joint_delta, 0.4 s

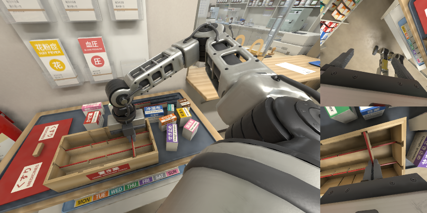R joints 105 47 -117 123 -90 71 -76, 355 -172 83, 0 0 -100, -50 -87 0, 3. L joints -2 87 19 131 99 -104 52, 289 350 196, 0 0 -100, 17 -99 0, 110. Torso joints 384. Base. Head -46 41. Camera 99 -61 466, 53 -55 -65, -72 -69 0

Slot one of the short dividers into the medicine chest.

R456490481485451469511497 B500500500
